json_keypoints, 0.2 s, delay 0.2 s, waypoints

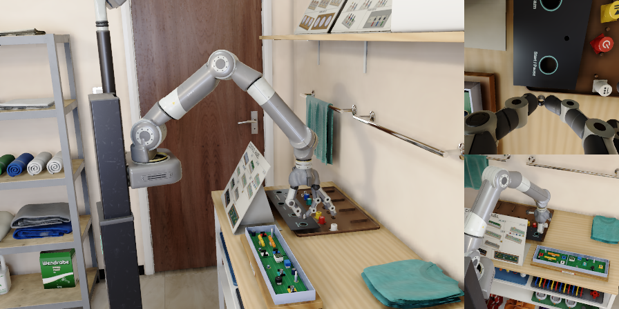R 561 -316 93, 1 0 -100, 99 -16 1, 8, tips 0 -17 176, 30 103 172, 0 14 178, -30 103 172. Base. Camera -190 -1717 738, 31 92 -26, 94 -33 -4
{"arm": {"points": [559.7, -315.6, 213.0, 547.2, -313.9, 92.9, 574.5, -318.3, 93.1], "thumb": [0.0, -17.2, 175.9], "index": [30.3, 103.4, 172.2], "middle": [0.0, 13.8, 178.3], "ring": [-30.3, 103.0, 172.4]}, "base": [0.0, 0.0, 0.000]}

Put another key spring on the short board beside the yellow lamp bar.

{"arm": {"points": [474.5, -385.5, 220.2, 466.2, -387.8, 100.1, 485.6, -383.1, 100.3], "thumb": [0.0, -12.7, 174.2], "index": [30.3, 103.7, 172.0], "middle": [0.0, 6.9, 175.3], "ring": [-30.3, 102.6, 172.5]}, "base": [0.2, 0.0, -0.002]}
